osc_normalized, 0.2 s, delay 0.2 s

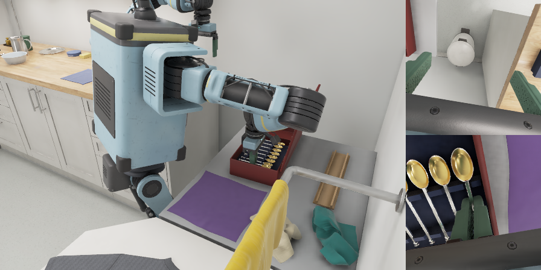R 281 -270 68, 0 0 -100, -87 -49 0, 4. L 331 153 387, 0 0 -100, -41 91 0, 110. Base. Camera -370 -987 750, 45 74 -50, 85 -53 -2

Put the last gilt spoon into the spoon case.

[0.000, 0.000, -0.007, 0.000, 0.000, 0.000, 0.94, 0.000, 0.000, 0.000, 0.000, 0.000, 0.000, -1.00, 0.000, 0.000, 0.000]
